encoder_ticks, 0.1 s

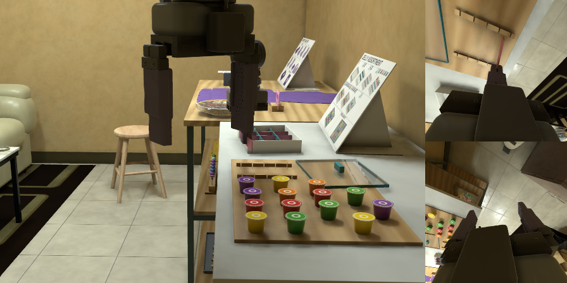R joints 82 25 -107 65 -69 2 131, 578 -214 279, 0 0 -100, 0 -100 0, 94. L joints -57 -6 15 116 -17 -58 -27, 54 296 91, 0 0 -100, -47 -88 0, 1. Torso joints 679. Base. Camera 1000 -517 389, -78 58 -24, 60 80 1
2980,2328,833,2783,1267,2069,3544,94,1399,1982,2216,3363,1855,1394,1744,1,679,0,0,2048

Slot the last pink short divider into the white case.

2980,2328,832,2783,1267,2069,3543,94,1411,1932,2313,3352,1766,1406,1831,0,679,0,0,2048
